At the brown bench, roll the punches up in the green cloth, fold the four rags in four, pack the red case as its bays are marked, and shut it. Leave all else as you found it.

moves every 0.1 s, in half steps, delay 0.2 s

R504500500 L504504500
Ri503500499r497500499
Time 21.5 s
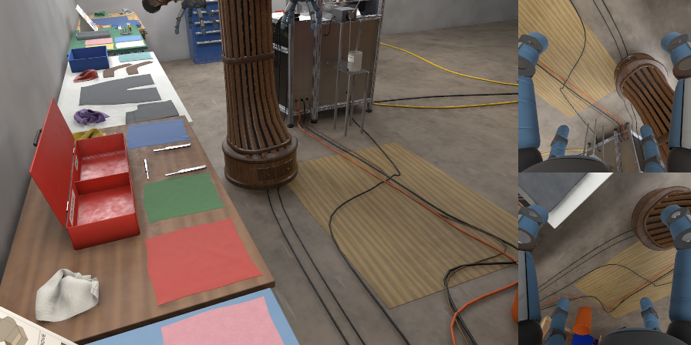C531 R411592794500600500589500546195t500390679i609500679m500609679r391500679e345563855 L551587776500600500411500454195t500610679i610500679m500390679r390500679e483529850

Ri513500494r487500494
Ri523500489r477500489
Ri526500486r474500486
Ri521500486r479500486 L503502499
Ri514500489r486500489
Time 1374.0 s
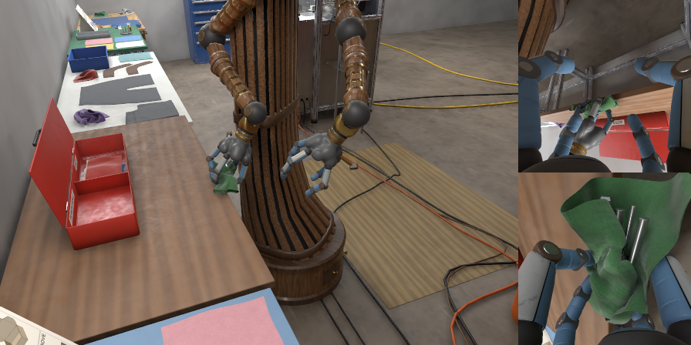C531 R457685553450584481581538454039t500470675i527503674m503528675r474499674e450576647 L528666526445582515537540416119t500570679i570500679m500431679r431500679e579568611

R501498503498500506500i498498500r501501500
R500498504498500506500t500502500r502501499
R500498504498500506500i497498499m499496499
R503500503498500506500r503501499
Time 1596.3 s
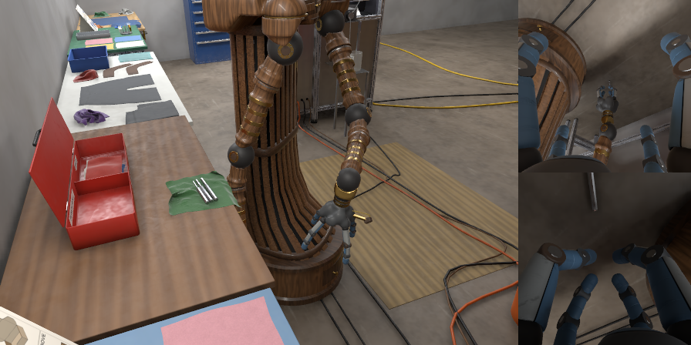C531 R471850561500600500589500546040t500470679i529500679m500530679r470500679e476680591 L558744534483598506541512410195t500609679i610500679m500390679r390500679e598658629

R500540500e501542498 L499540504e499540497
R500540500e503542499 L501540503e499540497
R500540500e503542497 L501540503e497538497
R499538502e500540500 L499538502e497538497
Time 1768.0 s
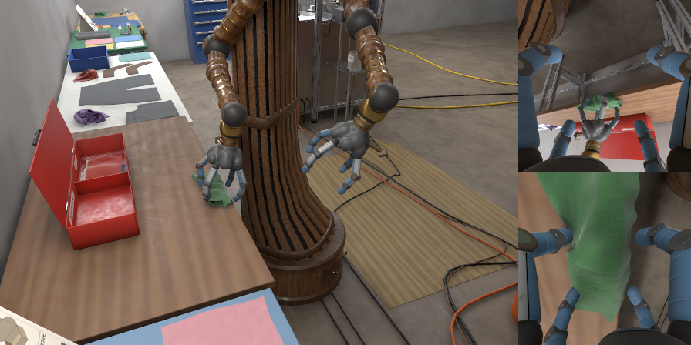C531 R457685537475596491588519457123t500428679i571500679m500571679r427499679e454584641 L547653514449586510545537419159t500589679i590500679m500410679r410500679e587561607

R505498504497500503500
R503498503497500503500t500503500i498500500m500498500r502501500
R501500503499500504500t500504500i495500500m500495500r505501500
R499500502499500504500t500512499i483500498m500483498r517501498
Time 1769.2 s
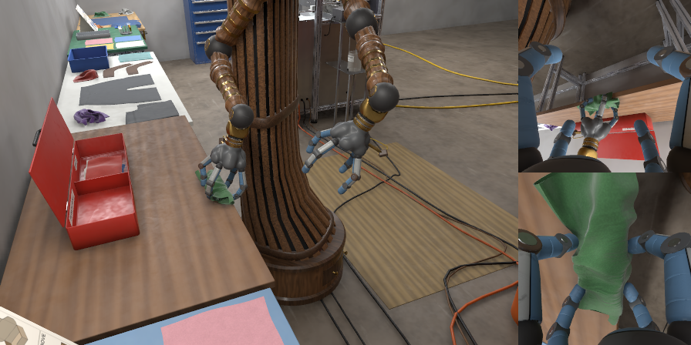C531 R458685537467594488586525456092t500441678i552501677m501552676r446499677e456585641 L548653514449586510545537419159t500589679i590500679m500410679r410500679e587561607

Ri505498503m498504503r493501503
Ri504498502
Rr497500501
Ri500499500
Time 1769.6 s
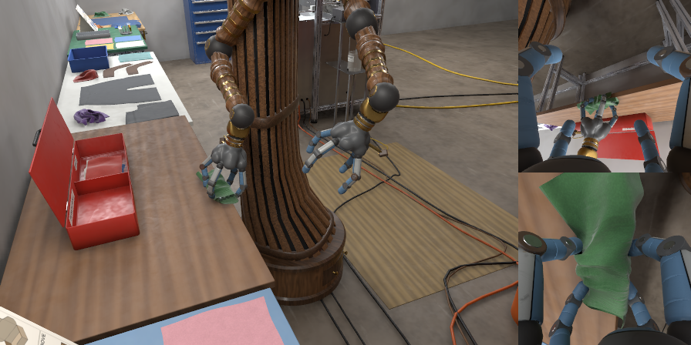C531 R458685537467594488586525456086t500445678i551501679m502551678r448500678e456585641 L548653514449586510545537419159t500589679i590500679m500410679r410500679e587561607

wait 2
R499500502499500504500t500499500i501499500m498501500r498500500
R501500503498500506500t500500501i502499500m498502500r499500500e490496492
R505500504497500507500t500495500i508499500m499508500r493500500e489496489
R505500504496500509500t500500501i504499500m499503500r498500500
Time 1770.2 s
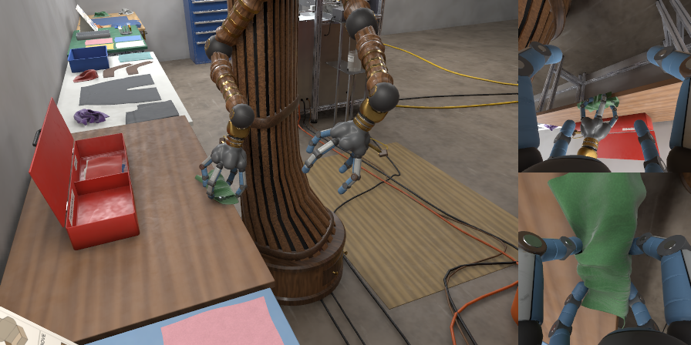C531 R458685537466593488586526456088t500444678i552501679m501552679r446500679e456585641 L548653514449586510545537419159t500589679i590500679m500410679r410500679e587561607

R505500504496500509500t500497500i505500500m500505500r496500500
R507500505497500507500t500501500i501500500m500501500r499500500
R507500503497500507500t500500499
R507500503495500507500
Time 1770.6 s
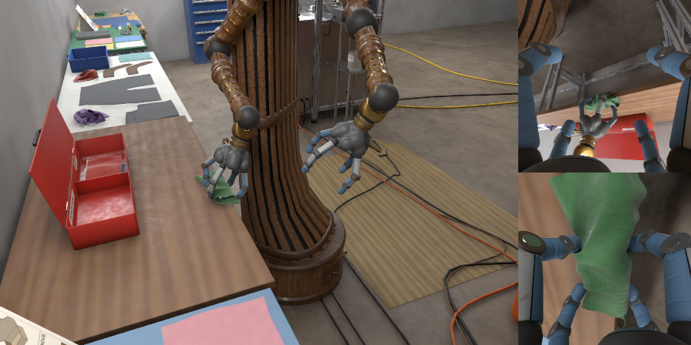C531 R459685537460591486584530456096t500442679i557500679m500557679r442500679e456585640 L547653514449586510545537419159t500589679i590500679m500410679r410500679e587561607

R506500502496500505500
R501498503t500501500
hold
hold
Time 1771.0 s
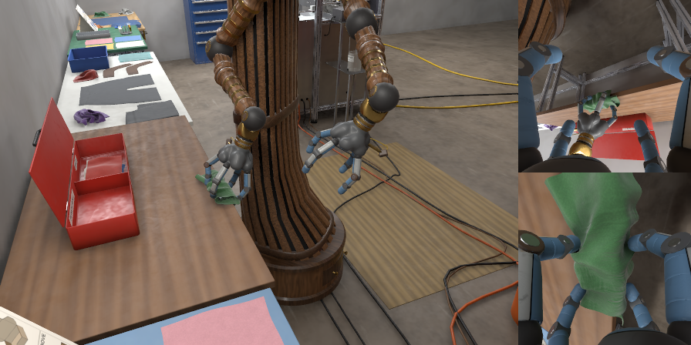C531 R460685537456588484583533455098t500441679i558500679m500558679r441500679e457586640 L548653514449586510545537419159t500589679i590500679m500410679r410500679e587561607

hold
Ri499500500m500498500r501500500
Ri497500500m500497500r502500500
R499498502501500498500t500505499i492500498m500492498r507500499
Rt500509498i488500497m500488497r512500497
R499498502501500498500t500510498i488500497m500488497r512500497
R499498502t500509498i491500498m500491498r510500498
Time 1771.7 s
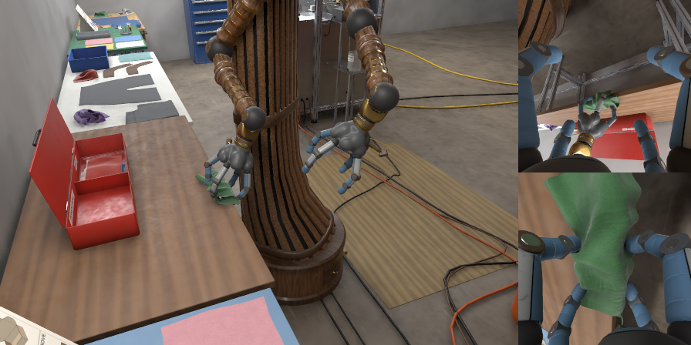C531 R460685537456588484583533455091t500443678i553500678m500553678r445500678e457586640 L548653514449586510545537419159t500589679i590500679m500410679r410500679e587561607

R499498502501500498500t500507499i494500499m500494499r508500499
Rt500507499i495500499m500495499r507500499
R499498502501500498500i495500500m499495500r506500500
R499496502t500496502i505500503m499504503r497501503
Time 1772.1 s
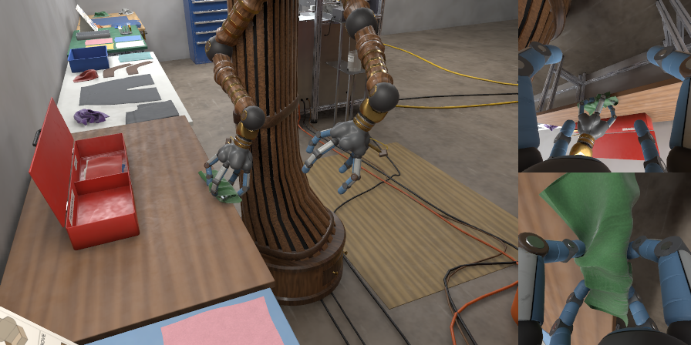C531 R460685537457589484583532455073t500451677i543500676m501543676r455500676e457586640 L547653514449586510545537419159t500589679i590500679m500410679r410500679e587561607

Rt500499501i503499502m499502502r499501502
Rt500503500i497499500m499496499r505501499
Rt500509498i490500497m499489497r511500497
Ri490500497
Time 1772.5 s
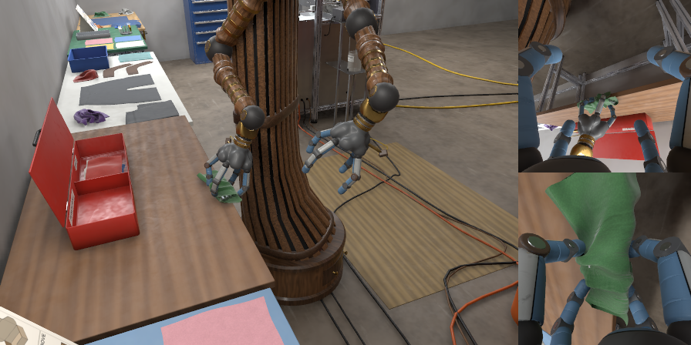C531 R460684537458589485584532455076t500450678i545500678m501545678r454500679e456586640 L548653514449586510545537419159t500589679i590500679m500410679r410500679e587561607

Ri492499498
Rt500503499i497498500m498496499r504501499
Rt500502500i499498501m498498500r502501500
Rt500501500i500498500m498499500r501501500
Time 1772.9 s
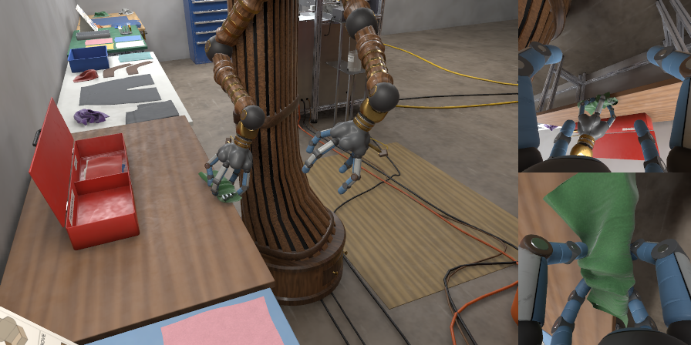C531 R460684537458589485584532455066t500455677i539502677m502540677r459499677e456586640 L548653514449586510545537419159t500589679i590500679m500410679r410500679e587561607

Rt500500501i501498501m498500501r500501501
Rm498500501
Ri501498501m498501501r500501501
Rm498500500r500501500
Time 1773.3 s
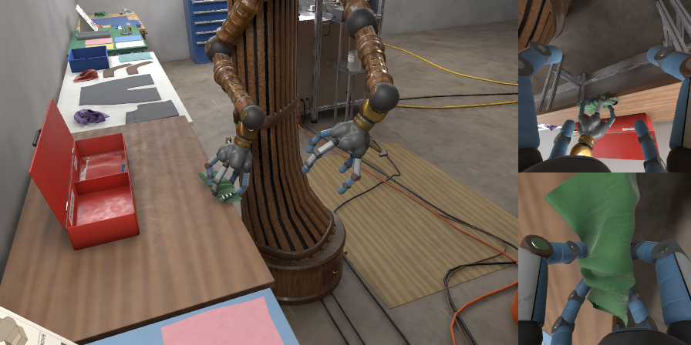C531 R460684537458589485583532455068t500454678i541502678m502541678r458499678e456586640 L548653514449586510545537419159t500589679i590500679m500410679r410500679e587561607

hold
hold
R499500502499500502500
R502500501499500504500t500502500i502499500m499502500r499501500
